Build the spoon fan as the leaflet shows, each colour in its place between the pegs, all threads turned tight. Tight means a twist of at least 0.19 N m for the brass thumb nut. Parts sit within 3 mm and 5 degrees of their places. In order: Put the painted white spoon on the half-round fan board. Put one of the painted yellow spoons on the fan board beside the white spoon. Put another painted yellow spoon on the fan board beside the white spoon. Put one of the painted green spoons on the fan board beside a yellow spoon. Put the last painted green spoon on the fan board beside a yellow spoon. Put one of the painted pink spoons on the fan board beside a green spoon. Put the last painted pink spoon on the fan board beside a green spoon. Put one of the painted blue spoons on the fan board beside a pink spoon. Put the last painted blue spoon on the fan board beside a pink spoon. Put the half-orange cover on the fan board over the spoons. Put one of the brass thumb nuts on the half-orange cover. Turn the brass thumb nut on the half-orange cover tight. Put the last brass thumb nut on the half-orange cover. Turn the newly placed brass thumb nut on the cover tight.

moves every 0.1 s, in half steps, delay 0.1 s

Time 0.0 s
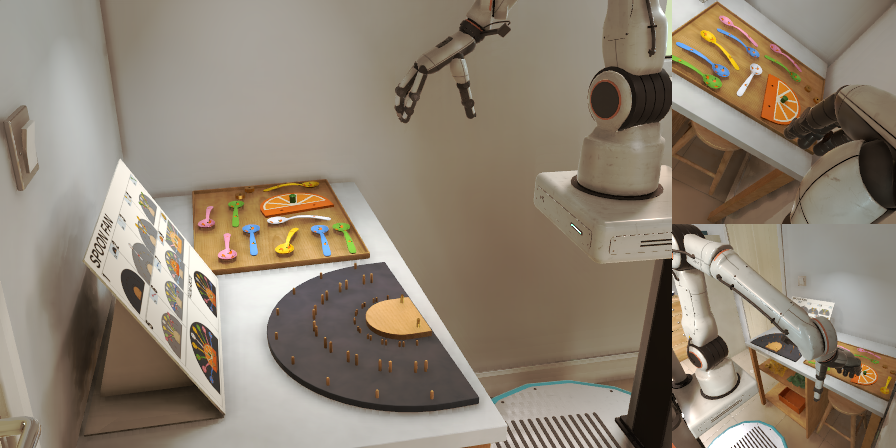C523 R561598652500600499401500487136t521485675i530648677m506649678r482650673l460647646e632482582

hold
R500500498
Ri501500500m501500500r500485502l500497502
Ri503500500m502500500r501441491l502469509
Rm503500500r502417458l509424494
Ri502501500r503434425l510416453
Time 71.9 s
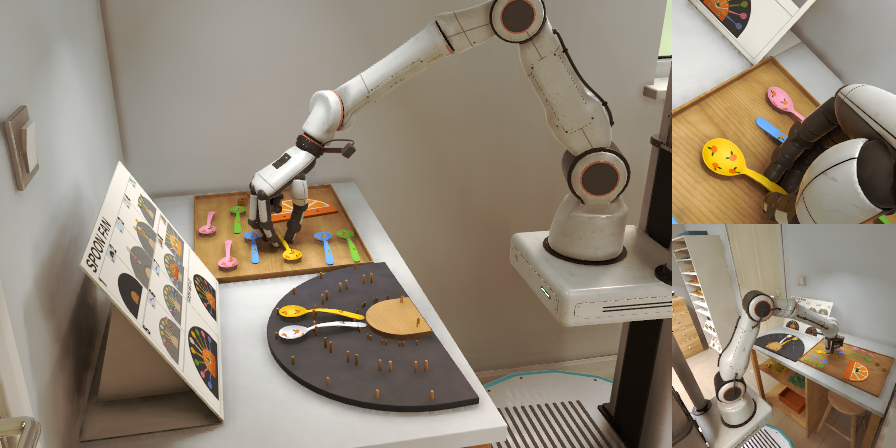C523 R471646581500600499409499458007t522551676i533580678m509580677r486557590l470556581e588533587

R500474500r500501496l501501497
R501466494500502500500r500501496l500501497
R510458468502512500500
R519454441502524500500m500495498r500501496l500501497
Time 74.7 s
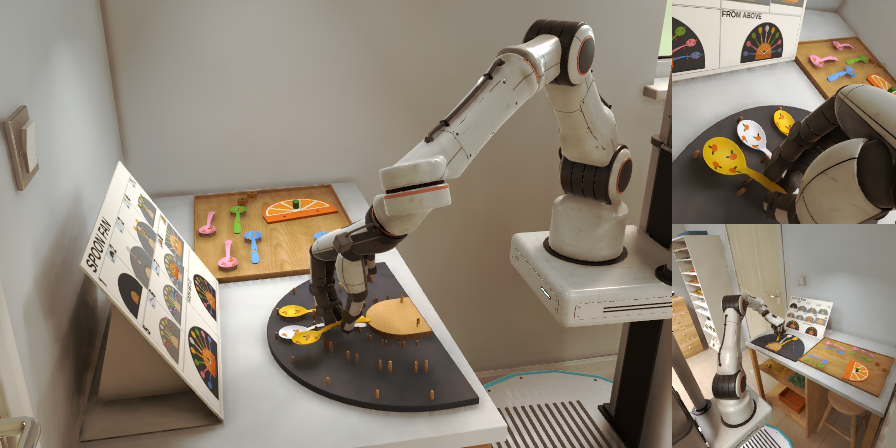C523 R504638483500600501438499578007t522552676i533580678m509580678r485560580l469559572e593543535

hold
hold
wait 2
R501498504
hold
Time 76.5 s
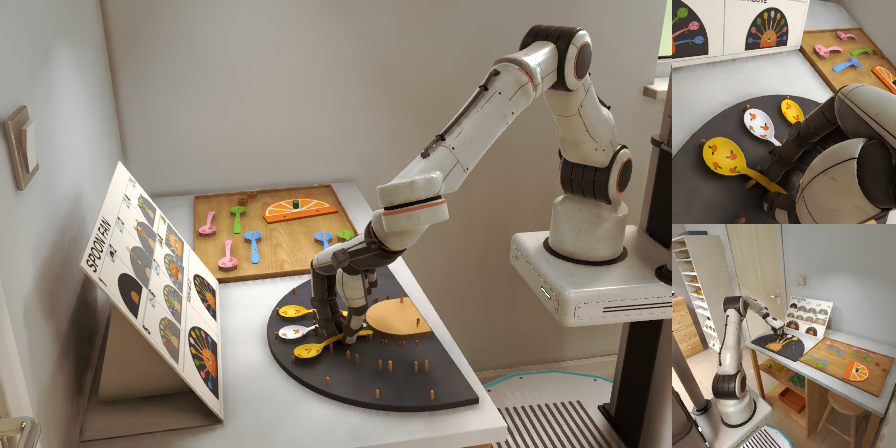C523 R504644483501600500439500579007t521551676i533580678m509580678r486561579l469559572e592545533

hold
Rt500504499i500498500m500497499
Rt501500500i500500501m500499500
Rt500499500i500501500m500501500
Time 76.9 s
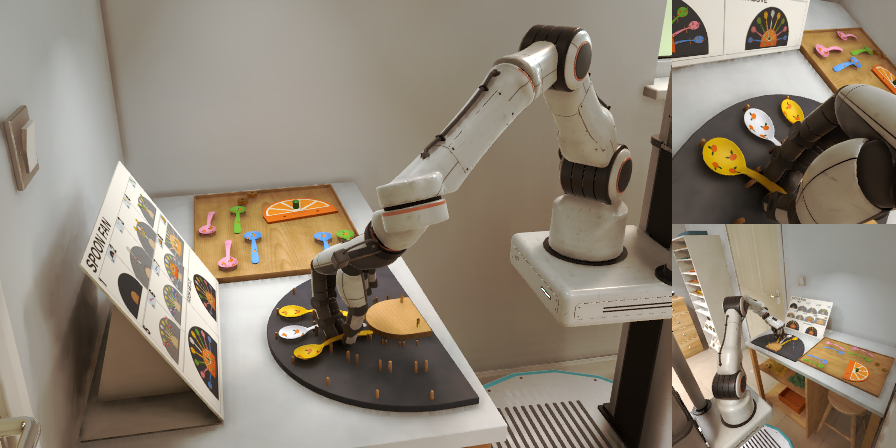C523 R504644483501600500439500579008t521551677i534580678m510580678r486561579l469559572e592545533

Rt500498500i500501499m500502500
Ri500502499m500503499
Rt500498500i500502500m500502500
Rt500499500i500502500m500503500r500499502l500499502
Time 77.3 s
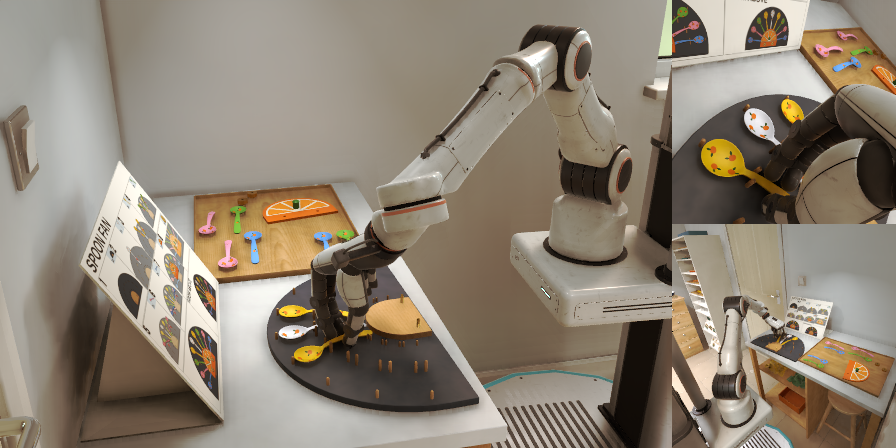C523 R504644483501600500439500579012t522549677i534582678m509583678r486561579l469559572e592545533

Ri500502500m500502500r500498506l501498505
R500494502r500498504l502496506
R500488502r500498508l501498507
R502478502m499499500r500499507
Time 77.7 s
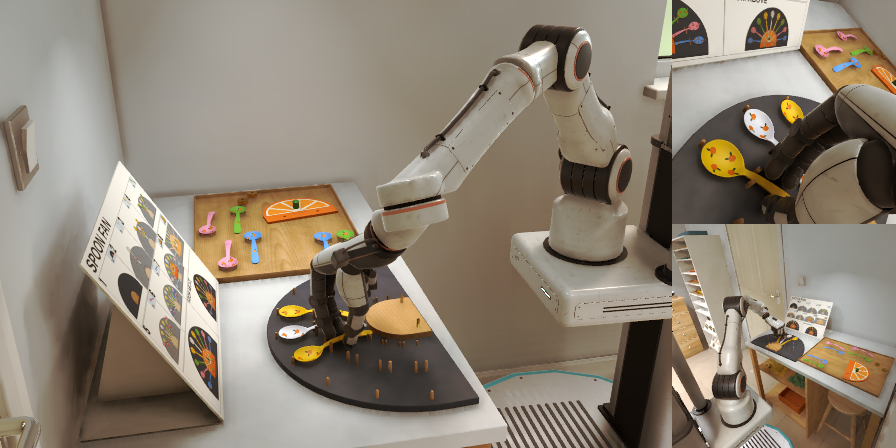C523 R504643483501600500439500579015t521548677i534584678m510585678r486559585l470556578e592545533

R502472502r500499506l500501504
R503466522500494502500r500500503l501500503
R503458556500480502500r500500502
R503462588500470502500
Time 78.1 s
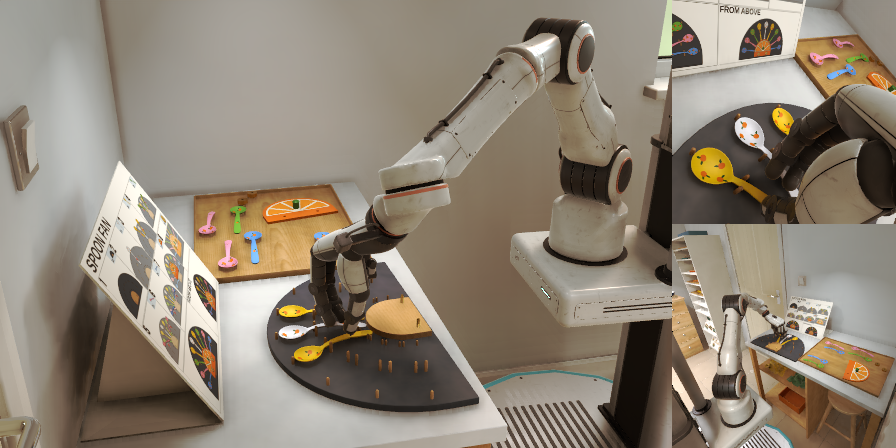C523 R504638486500600500436500577015t522548677i534584678m509584678r486557592l470556584e594543536

R501480605498466500500l500500501
R498496609500468500500
R492498612500468500500
R490498610500468500500
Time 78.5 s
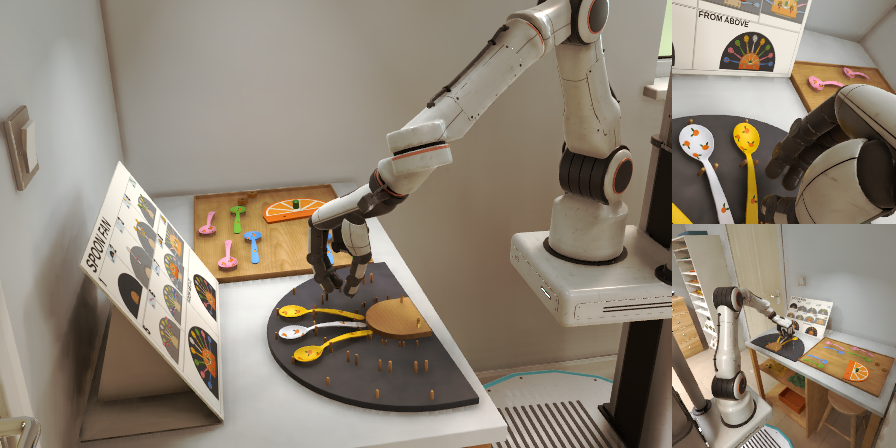C523 R503634508500600500419500558015t522548677i534584678m509584678r486558593l470556585e604530553

R486496613500468502500
R487496615502468502500
R491496616502468502500
R496498611500468502500
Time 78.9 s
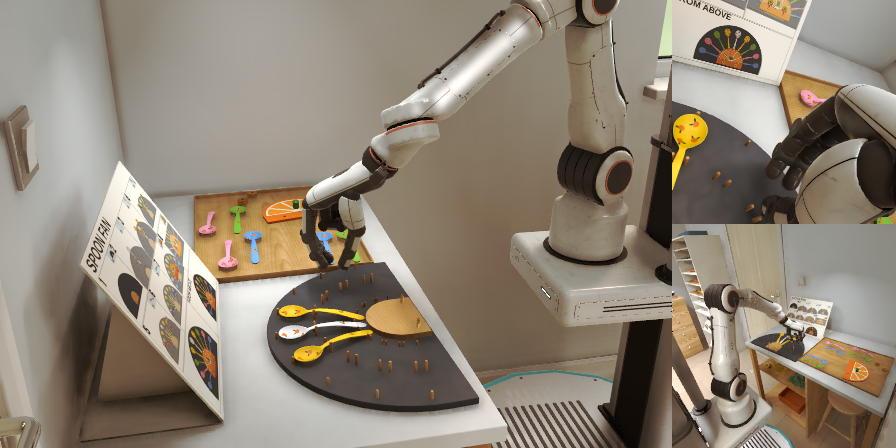C523 R500634532501600500407501536015t522548677i534584678m509584678r486558593l470556585e613524568

R502498613500468502500
R513498601500472502500
R525498585500476502500
R533500566502480502500
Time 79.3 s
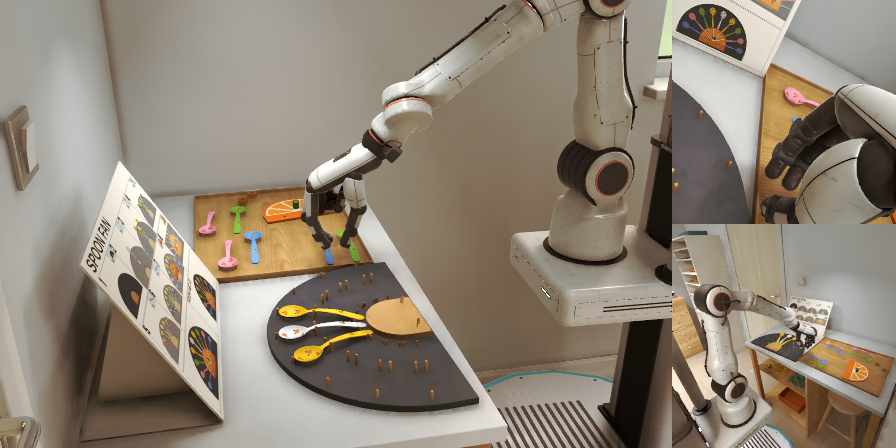C523 R501634555500600499401500512015t522548677i534584678m509584678r486558593l470556585e622521576

R532504560502482500500
R521508554502484500500
R512512549502486500500
R510516549500486500500
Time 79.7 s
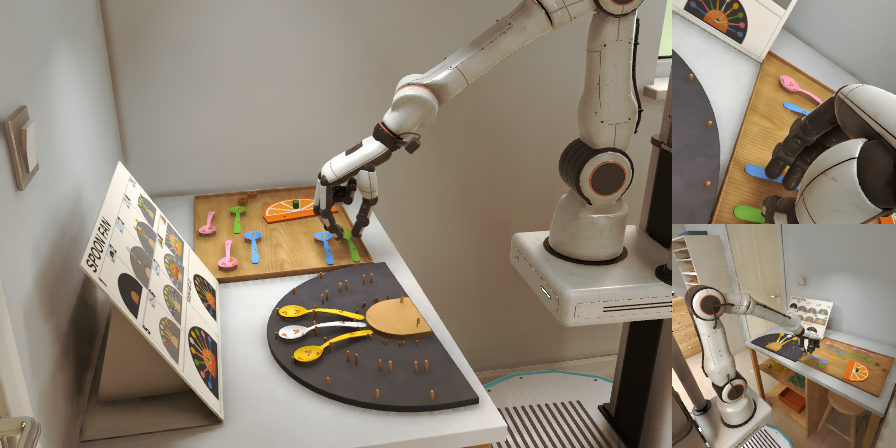C523 R506636567499600500400499498015t522548677i534584678m509584678r486558593l470556585e629521579

R508520545500486498500
R505526542502486498500
R504520530502490500500
hold
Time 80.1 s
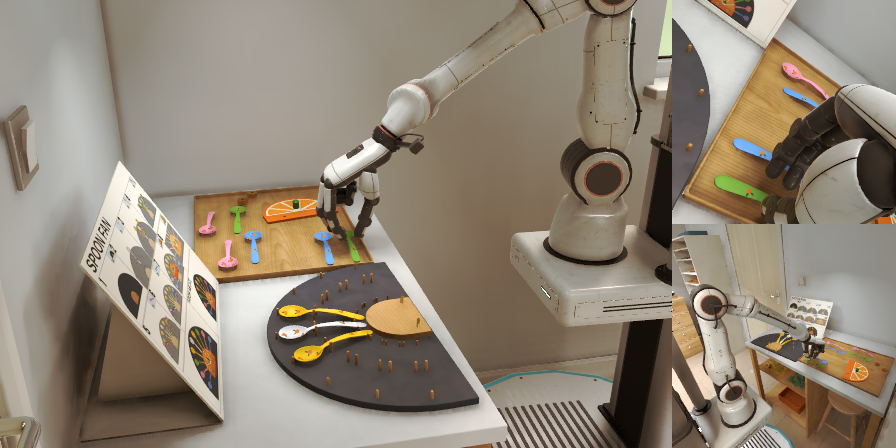C523 R508641576500600500401500488015t522548677i534584678m509584678r486558593l470556585e627521579

hold
hold
hold
hold
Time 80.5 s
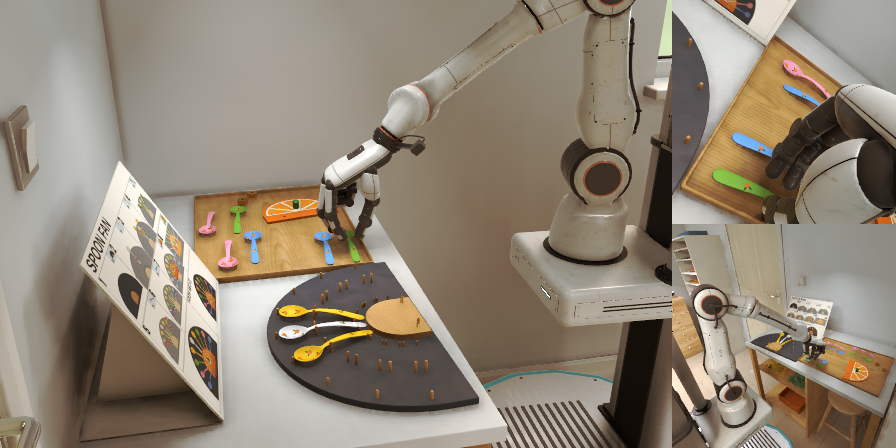C523 R508641577500600500401500487015t522548677i534584678m509584678r486558593l470556585e626521580

hold
R500500500
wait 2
R500498500
R500500498
R501504496
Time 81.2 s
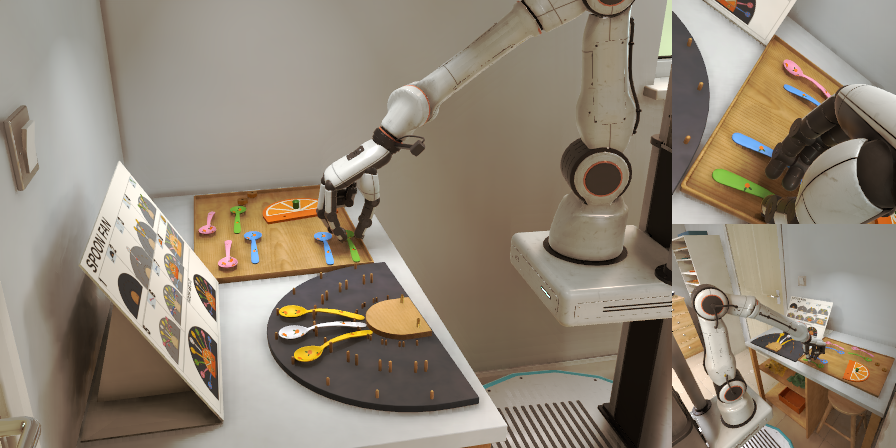C523 R508641577500600500401500487015t522548677i534584678m509584678r486558593l470556585e626521580

R501508494
R501508494
R502508498
R498506500
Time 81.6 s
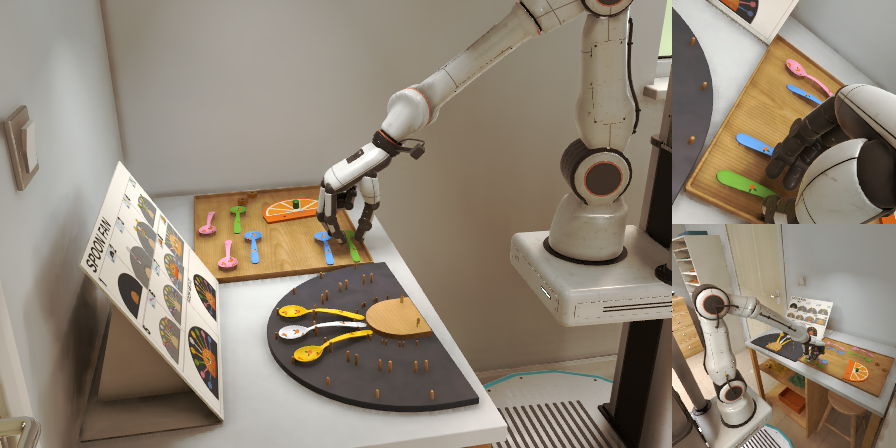C523 R508643575500600500401500488015t522548677i534584678m509584678r486558593l470556585e625521580

R494504499
R490502499
R490500499
R490500499
